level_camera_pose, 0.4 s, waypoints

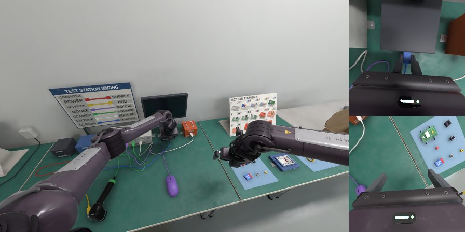R 261 532 306, 8 94 33, 98 0 -22, 110. L -40 660 551, -7 94 34, 98 0 20, 19. Base. Camera 709, 0 63 77, 100 0 0
R565633327508594533598500478110 L490665388493594534598500520019 B500500500

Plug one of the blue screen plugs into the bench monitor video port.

R565633326508594534598500478110 L490665387493594534598500520036
